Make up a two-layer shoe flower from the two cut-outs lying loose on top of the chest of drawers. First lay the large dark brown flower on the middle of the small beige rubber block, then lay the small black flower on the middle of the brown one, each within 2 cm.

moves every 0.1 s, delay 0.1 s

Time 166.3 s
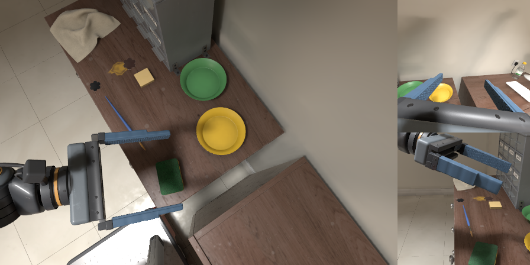C576 R492613264594529518520496402128e420522173

hold
R498501505500499501500
R494503512499498502500
R488507524498496503500
R482511536498494505488
R479514545497492506500
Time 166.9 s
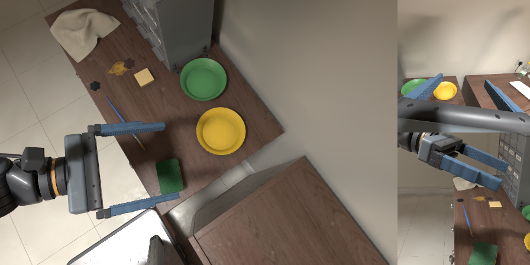C576 R489615271592533521524495403128e420522176

R477515548497492507478
R477516549497491507500
R476516548497491507469
R477516548497491507500
R477517547497491508491
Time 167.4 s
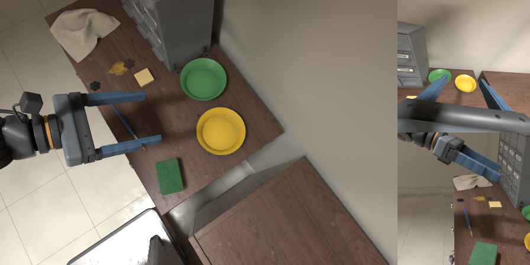C576 R477623296584545531538493408097e418526189

R477518547497491508500
R477518547498491507491
R477520548498491507500
R478520546497491507491
R478521545497491507500
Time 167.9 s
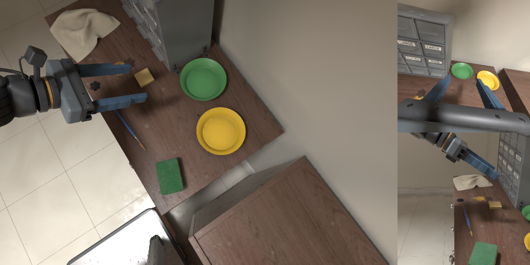C576 R465633320572557540552494415070e417533204

R478522545497491508494
R478525545497491508500
R478526545498491507500
R479528543498491507500
R480530541498491507500
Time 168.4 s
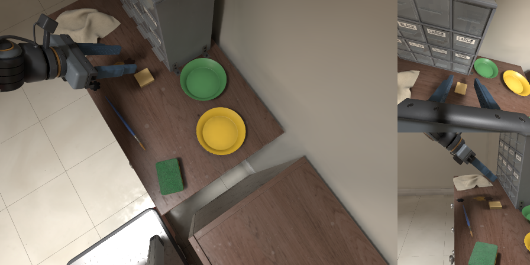C576 R453645344558567546564496424064e416543219

R483528535498492507500
R487524526498493505500
R493515516499496503500
R497509508500498502500
R499502503
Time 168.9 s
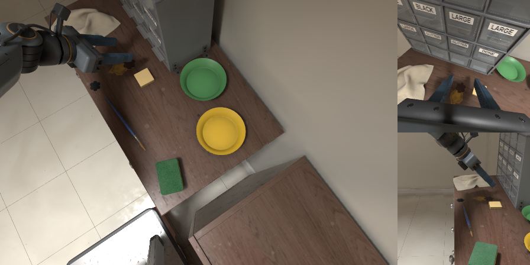C576 R446657358547574548572499431064e416554231

R500501501
hold
hold
R500501500500500500485
R501509501500503500500
R503520501500507500500
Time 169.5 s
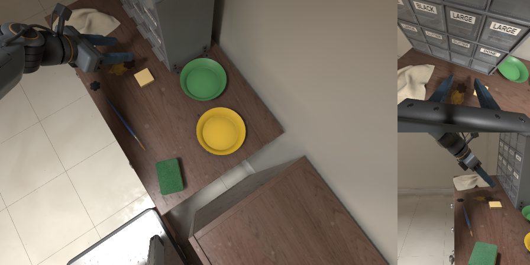C576 R446658358546574549573500431064e416555231

R503532502500512500500
R503537501500514500500
R501533501500511499500
R501523500500507499500
R500514500
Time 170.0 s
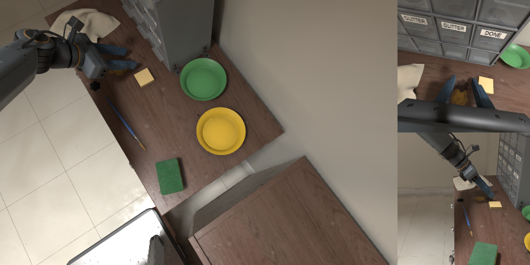C576 R448673359555574540559500419049e414566241

R500509500
R500506500
hold
hold
R500505500
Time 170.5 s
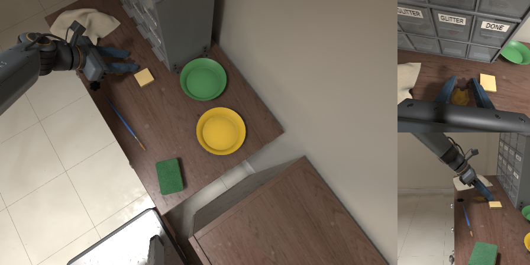C576 R448676359557573538556500417049e413569242

R500503500499500501497
hold
hold
hold
hold
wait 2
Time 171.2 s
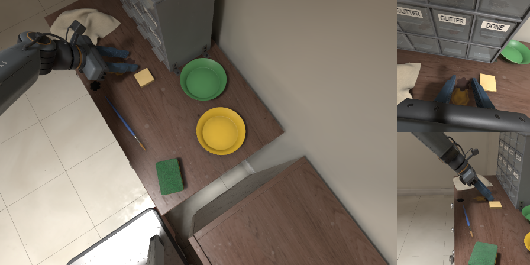C576 R448676359556574538556500417049e413569242

R500503500500499500497
hold
R500503500500500501497
hold
R500503500499500501497
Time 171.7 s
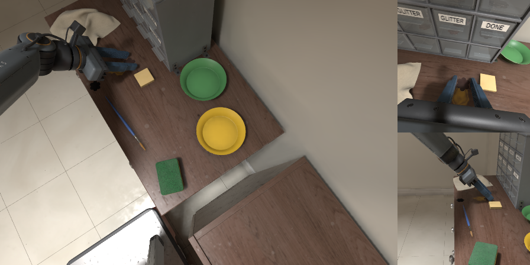C576 R448676359556573538556500417041e413569242

hold
hold
R501503500
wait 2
R501496500
R500489500
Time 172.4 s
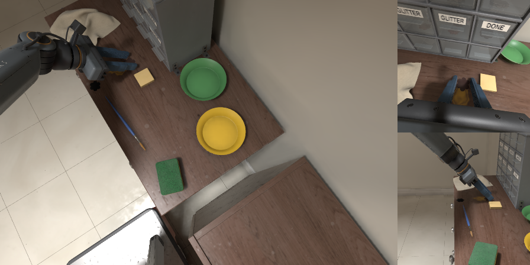C576 R448676359556574538557500417040e413569242

R498476500500498501500
R496469500
R494472499500498501500
R492484499499499501500
R494492499
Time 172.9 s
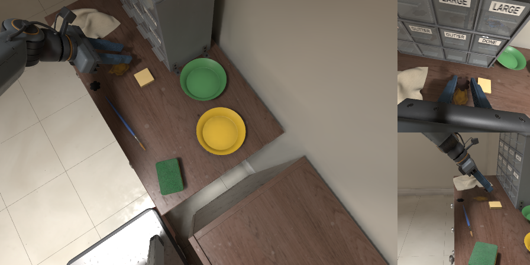C576 R446664359554575539559500419040e413563238

R496498500
hold
hold
hold
R506501495
R513502489
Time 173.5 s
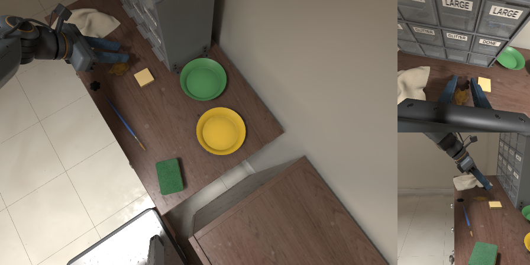C576 R444663359554575539559500419040e412562238

R524504481
R531508475
R530512475
R523514481
R515514488
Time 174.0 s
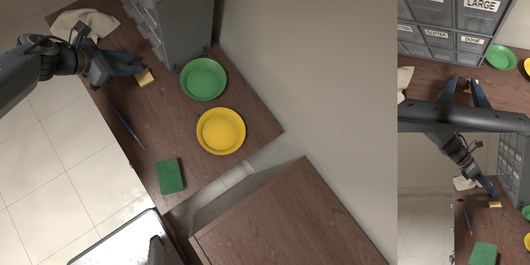C576 R456666349554575539559500419040e418556233

R509512493
R503509497
R501507498500500500509
hold
hold
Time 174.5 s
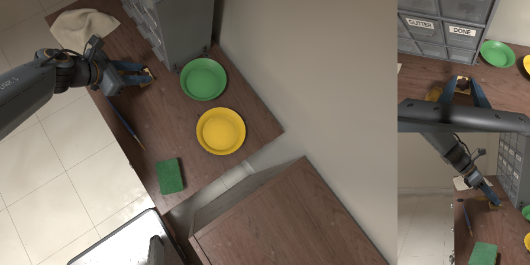C576 R461672346554575539559500419040e420557233

hold
hold
hold
R498491499
R493482496500499500484
R480476487
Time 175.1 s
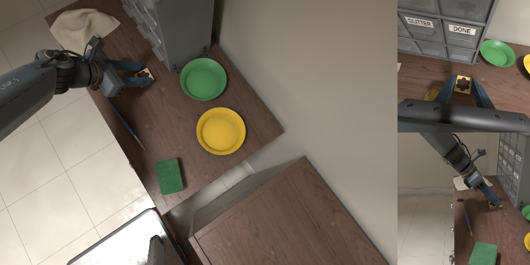C576 R460672345554575539559500419049e420556233

R467479478499499501464
R458487471499499501500
R455498470499499501500
R461506474499499501500
R471509480
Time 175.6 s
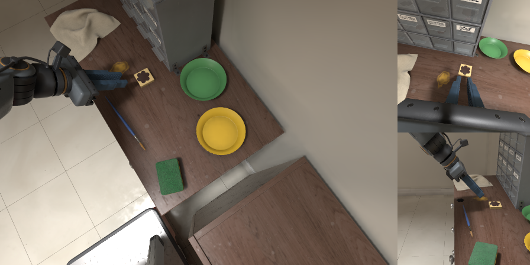C576 R444664334552576540561500421013e413546223

R484507488
R492504495
R498502498
R499501499499500500500
hold
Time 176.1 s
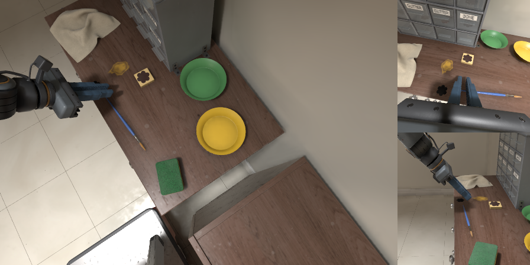C576 R435666328551576540561500421013e409545220

hold
R494501504
R488503509
R479508517
R474511521
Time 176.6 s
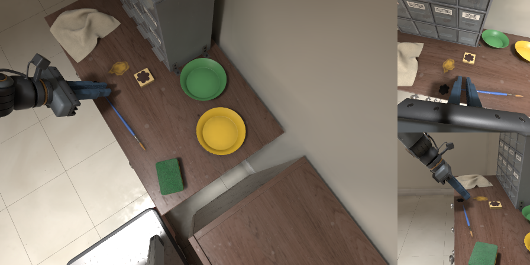C576 R433667330551576539561500421013e408546222

R476514519
R481514515
R489513509
R493511505
R497509502
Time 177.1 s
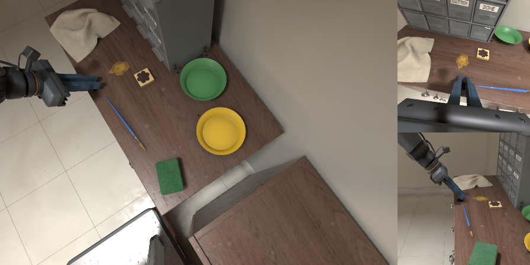C576 R423674338552576539561499421013e402555230

R499507501
hold
hold
R497503497500503501500
R494503494500506501500
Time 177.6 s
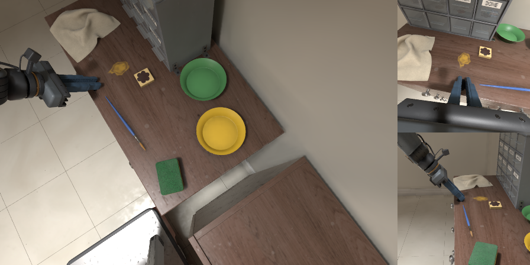C576 R422676339552576539561500421013e402556231

R494504493499505501500
R496504495
hold
hold
R499503498
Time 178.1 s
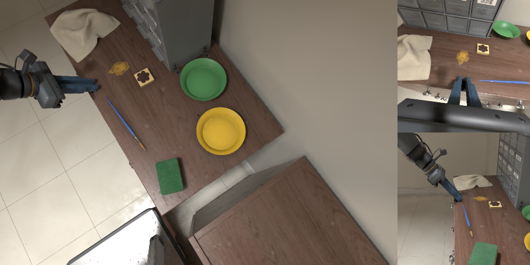C576 R420676337553576536556500417013e400556231

hold
hold
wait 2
R496503496
R492503494
R491503493
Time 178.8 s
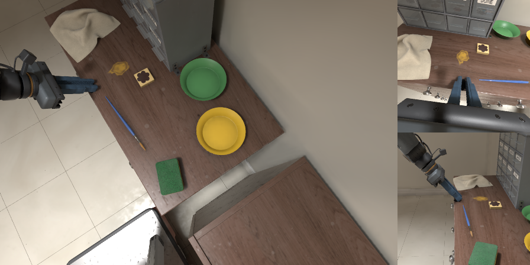C576 R419676337553576536556500417013e400556231

R494503495
R497500497500501500500
R499496498500501500532
hold
R501497500
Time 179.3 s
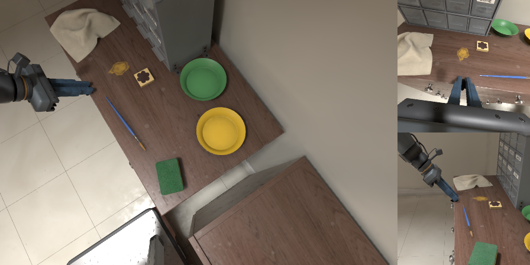C576 R416675335554576536555500417013e398555229

hold
hold
hold
R499500500
R496502498
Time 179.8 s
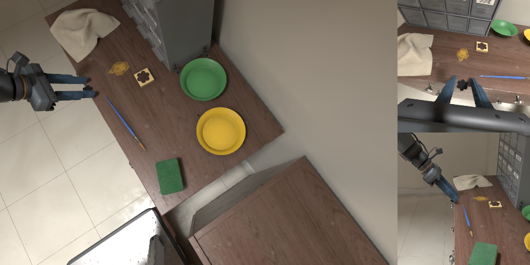C576 R416674335554577536555500417045e399555229

R493504497
R494505497
R496505499
hold
hold
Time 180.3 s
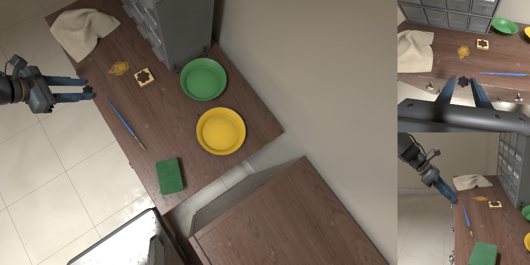C576 R414676334554577536555500417045e397556230

hold
hold
hold
hold
hold
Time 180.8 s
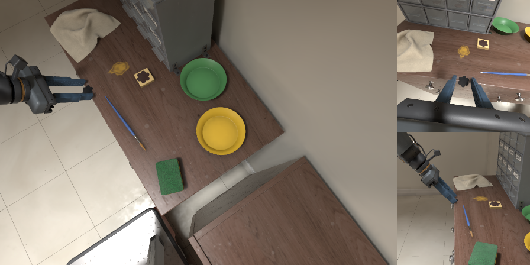C576 R414676334554577536555500417045e397556230

hold
R500500500500500500497
hold
hold
hold
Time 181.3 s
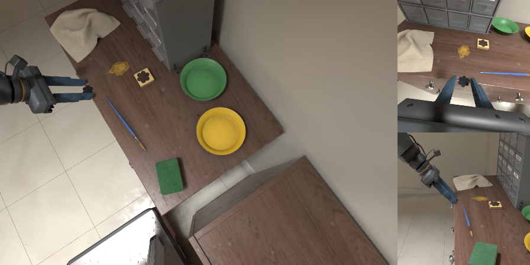C576 R414677334554577536555500417045e397556230

hold
R500500500500500500497
hold
R500500500500500500497
hold
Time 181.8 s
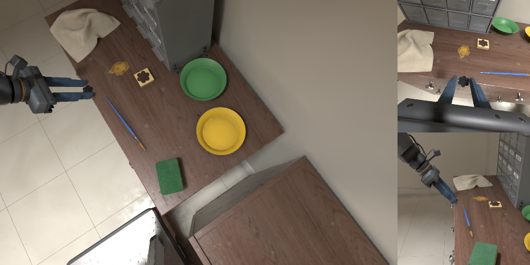C576 R414677334554577536555500417039e397556230

R500499500500500500497
hold
R500500500500500500497
hold
hold
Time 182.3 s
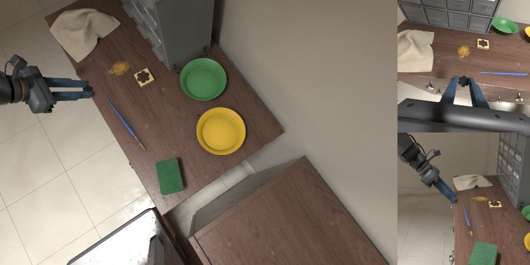C576 R414676334554577536555500417033e397556230

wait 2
R501496500
R503493502
R508492504
R513492507
R523487510499499501500
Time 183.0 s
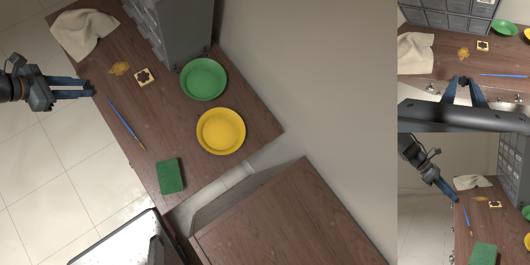C576 R415674335554577536555500417033e398555229

R532483511499498502500
R539480508499498502500
R542480506499498503500
R544484504498498503500
R542490504
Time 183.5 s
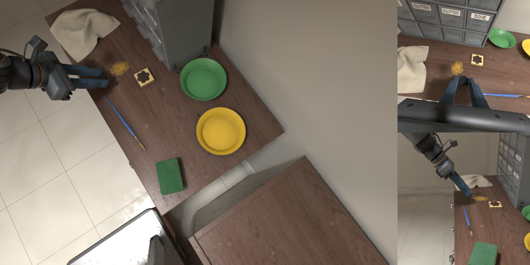C576 R432666339550579535558500418033e408551227

R533495503499499501500
R523499503
R513500502
R506501501500500500500
hold
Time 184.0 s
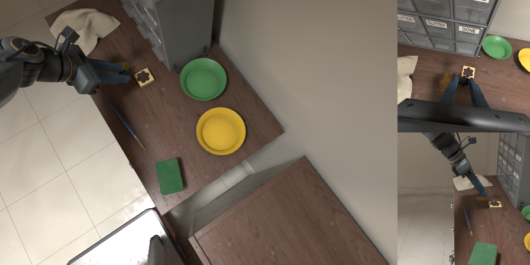C576 R447663341547581535559500419033e416550227

hold
hold
R508502502
R517504505
R524510508
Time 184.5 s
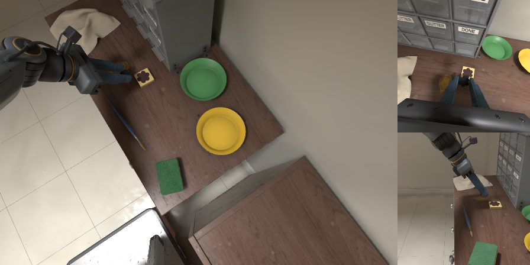C576 R449664341548581535559500419033e417550227

R525514508
R520517506
R511514503
R504511501
R502508500500500500509
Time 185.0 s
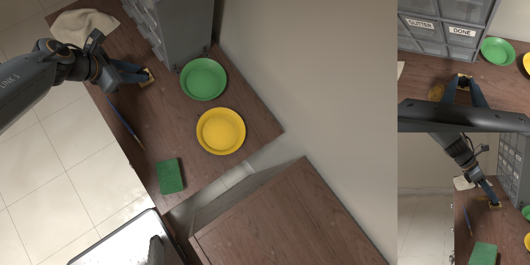C576 R459670344547581535559500419033e422555232

hold
R500501500
hold
hold
hold
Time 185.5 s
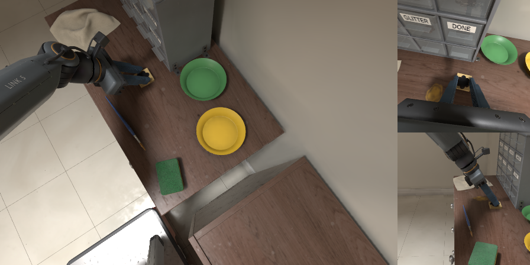C576 R460673344547581535559500419042e422556233

hold
hold
R499491500
R498481499500500500532
R492468495
R487461490500500500540
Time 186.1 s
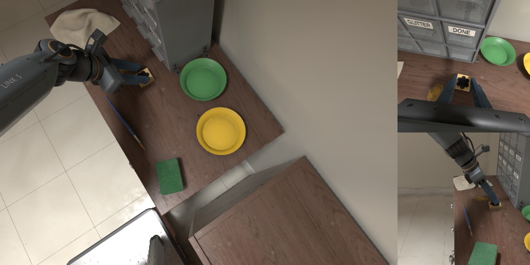C576 R459669344547581535559500419042e422554231

R481455486500500500540
R478458484499500500540
R479467485499500500540
R485477489500500500540
R491487493500500500540
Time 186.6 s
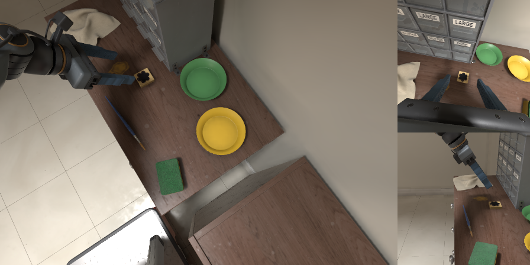C576 R450649337547581535559500420082e417543219

R496494497500500500525
R499498499
hold
hold
hold
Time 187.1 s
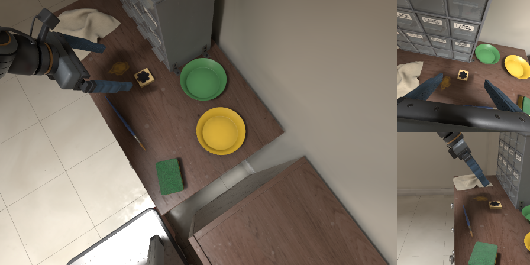C576 R447645335547581535559500420128e416541216

hold
hold
hold
hold
hold
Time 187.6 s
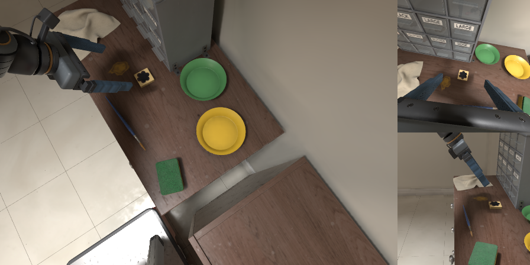C576 R447645335547581535559500420128e416541216

hold
hold
hold
hold
hold
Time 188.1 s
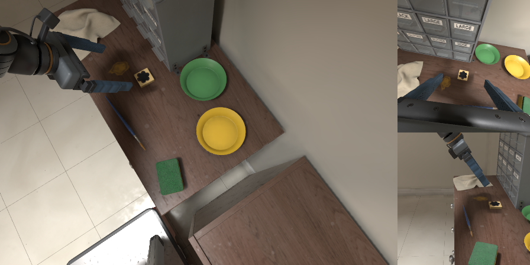C576 R447645335547581535559500420128e416541216

done
